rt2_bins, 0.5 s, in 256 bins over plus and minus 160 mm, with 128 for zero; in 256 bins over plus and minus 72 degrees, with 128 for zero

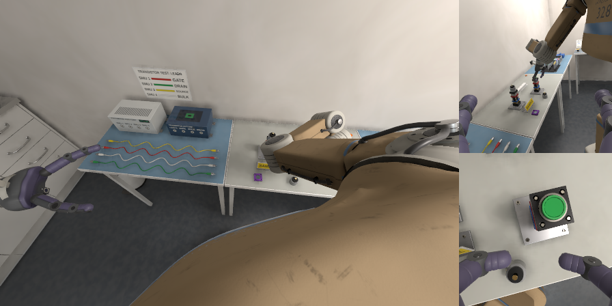R 221 -565 131, 14 -25 -96, -79 -61 4, 46, tips 0 -32 130, 0 31 131. L 376 159 431, -23 -97 -7, -96 23 -12, 126, tips 0 75 146, 0 -74 147. Base. Camera 78 -36 745, 50 -29 -81, -50 -87 0

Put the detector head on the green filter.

0 116 172 87 149 141 152 159 128 128 128 128 128 128 128 128 128 128 128 128 0 128 128 128 128 128 128 128 128 128
